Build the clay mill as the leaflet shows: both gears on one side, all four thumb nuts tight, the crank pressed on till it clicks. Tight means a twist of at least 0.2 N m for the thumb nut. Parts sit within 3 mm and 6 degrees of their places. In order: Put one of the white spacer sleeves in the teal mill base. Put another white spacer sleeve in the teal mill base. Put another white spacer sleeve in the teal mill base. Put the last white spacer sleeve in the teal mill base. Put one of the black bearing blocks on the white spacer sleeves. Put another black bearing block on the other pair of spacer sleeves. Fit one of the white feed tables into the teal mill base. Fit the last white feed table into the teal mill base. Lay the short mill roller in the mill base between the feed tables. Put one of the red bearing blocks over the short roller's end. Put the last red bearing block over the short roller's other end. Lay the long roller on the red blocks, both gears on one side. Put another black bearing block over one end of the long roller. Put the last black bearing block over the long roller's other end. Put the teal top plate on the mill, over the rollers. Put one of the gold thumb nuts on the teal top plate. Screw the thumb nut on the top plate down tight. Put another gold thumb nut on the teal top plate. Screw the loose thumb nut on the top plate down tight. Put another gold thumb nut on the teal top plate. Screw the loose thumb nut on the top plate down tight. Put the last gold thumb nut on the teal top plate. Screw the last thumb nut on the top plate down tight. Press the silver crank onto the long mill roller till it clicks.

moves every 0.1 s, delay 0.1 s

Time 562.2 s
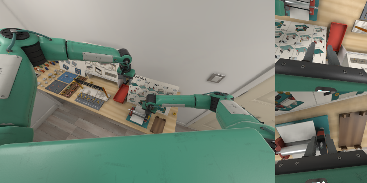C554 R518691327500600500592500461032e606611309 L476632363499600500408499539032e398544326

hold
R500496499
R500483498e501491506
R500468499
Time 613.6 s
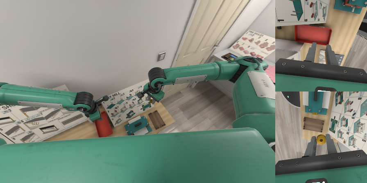C554 R513633319500600500416500555026e606569328 L434650304501600501546500411026e350557289

R474510473499463500500e468505516
R476515475500463500500
R479521477500462500500
R480526479500462500500
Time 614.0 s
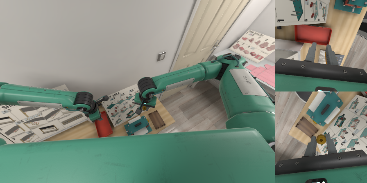C554 R504639311501600500400501509026e593572334 L434650304501600501546500411026e350557289

R481529480500462501500
R482531481500462501500
R483531481500462500500
R482531480500462500500
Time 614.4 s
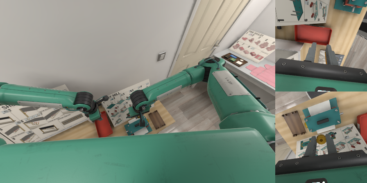C554 R494654302501600500415501448026e580578336 L434650304501600501546500411026e350557289

R482530481499462500500
R482530481499462501500e466508502
R482530481500462501500e465506502
R482531481500462501500
